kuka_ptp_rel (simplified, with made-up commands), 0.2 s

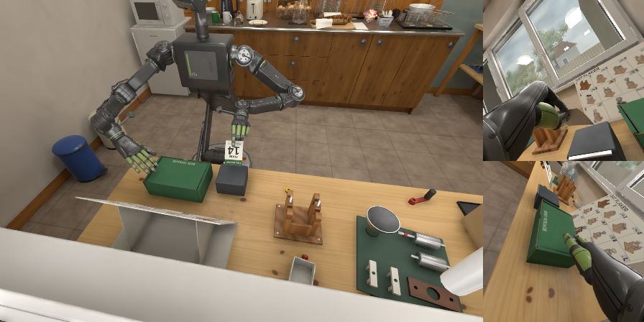R joints 66 27 -52 61 87 -70 -44, 617 -133 93, 1 9 -100, 42 90 8, 29, tips 56 104 74, 27 143 97, 4 153 102, -18 144 98, -40 123 85. L joints 29 60 -49 128 -30 -64 95, 532 258 180, 81 1 -58, -57 -19 -80, 0, tips 14 -40 124, 17 -49 125, 7 -45 64, -10 -43 57, -22 -41 52. Torso joints 346. Base. Camera 1180 422 756, -69 -14 -71, -18 98 -2

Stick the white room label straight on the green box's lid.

R: GRIP(29.2)
L: PTP_REL {A1 0.21, A2 -1.11, A3 -0.21, A4 -0.16, A5 -0.44, A6 -0.70, A7 -0.61}
